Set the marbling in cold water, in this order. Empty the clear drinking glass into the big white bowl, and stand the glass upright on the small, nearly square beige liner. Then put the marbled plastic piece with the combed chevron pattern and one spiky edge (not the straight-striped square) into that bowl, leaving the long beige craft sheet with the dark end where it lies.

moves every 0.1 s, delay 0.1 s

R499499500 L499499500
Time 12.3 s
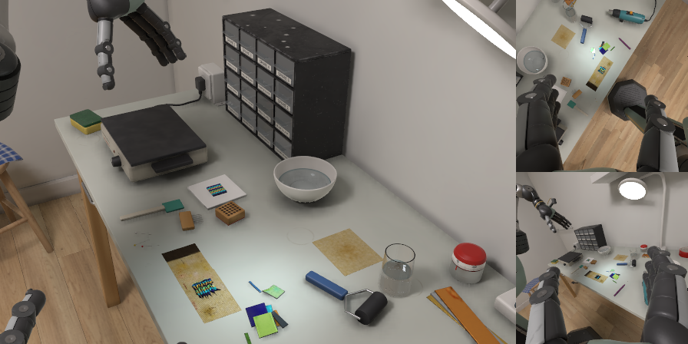C532 R464596335536507593591519463126t500425645i523574647m500574647r477574647e376634266 L452587468534590474445496417126t500576645i523426647m500426647r477426647e371554526

L505504499500499499500t500496500i500504500m500504500r500504500e499498499
L515512497500498498500t500493500i500507500m500507500r500507500e497493497
L525520495499497497500t500490500i500510500m500510500r500510500e502490496
L533526494499497496500t500489500i500510500m500510500r500510500e516495502
R499500500 L538530493499496495500i500502500m500502500r500502500e530502508
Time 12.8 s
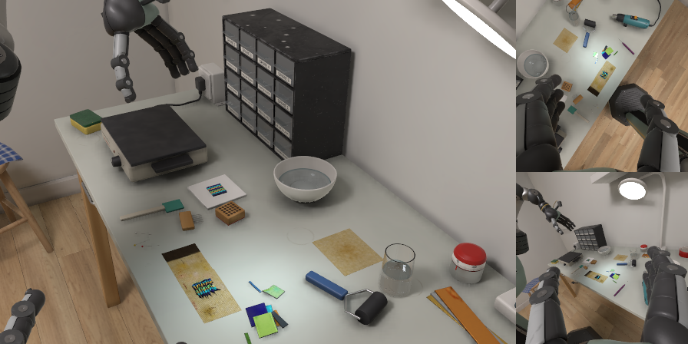C532 R464596335536507593591519463126t500425645i523574647m500574647r477574647e376634266 L462595466538589474448497415112t500566645i523437647m500437647r477437647e374551526

L540532493499495495500t500493502i500503501m500503501r500503501e538506509
L540531493499495495500t500505500i500501500m500501500r500501500
L540531492499496495500t500502499i500504499m500504499r500504499
L539532492499495494500t500499498i500503499m500503499r500503499
L539531492499495494500t500496499i500502500m500502500r500502500
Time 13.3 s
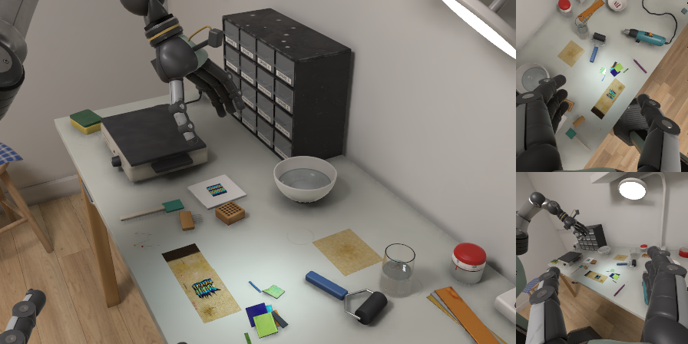C532 R465596335536507593591519463126t500425645i523574647m500574647r477574647e376634265 L484612461546585476455499411105t500564645i523441647m500441647r477441647e395555530

L538531492499495494500t500496500i500502500m500502500r500502500
L538532492499494493500t500485502i500509501m500509501r500509501
L538534492499493492500t500499500i500501500m500501500r500501500
L537534492499493492500t500497500i500501500m500501500r500501500
L536534492499492492500t500505499i500496500m500496500r500496500
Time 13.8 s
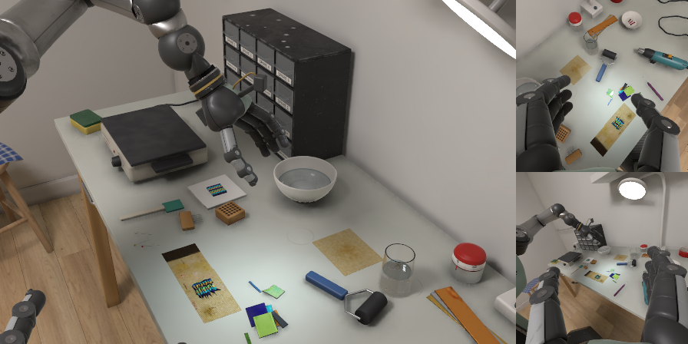C532 R465596335536507593591519463126t500425645i523574647m500574647r477574647e376634265 L505630457558579479465502407094t500557646i523445647m500445647r477445647e417570530

L536535491498491491500
L535536491498491490500
L535536491498491490500
L534536491498491490500e518541489
L534536490498490489500e516541486
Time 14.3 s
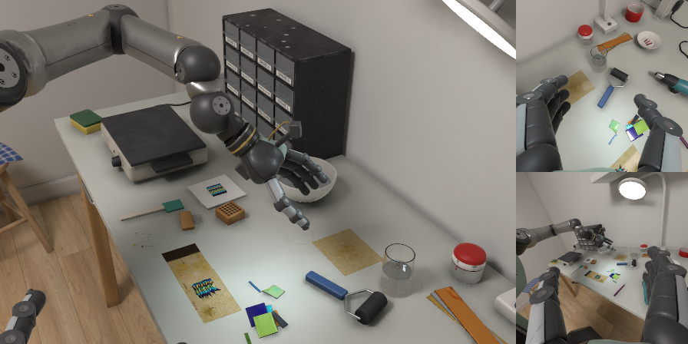C532 R464596335536507593591519463126t500425645i523574647m500574647r477574647e376634265 L524649452573568487480502402100t500559645i523442647m500442647r477442647e430593525

L529531492498491490500
L519522495499493493500
L514516497500495494500
L513514496499496495500
L513514496499496495500e511506492
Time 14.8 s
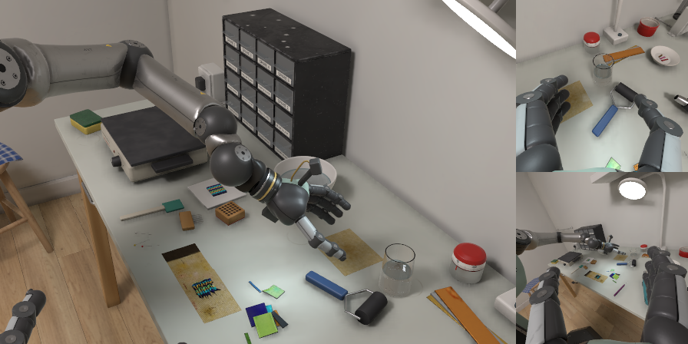C532 R464596335536507593591519463126t500425645i523574647m500574647r477574647e376633266 L536662449581558495493501400100t500560645i523442647m500442647r477442647e434608520

L513514496499496495500e518493492
L514512497499496495500e521490490
L513514497499496496500e522491488
L508510498499497497500e515495491
hold
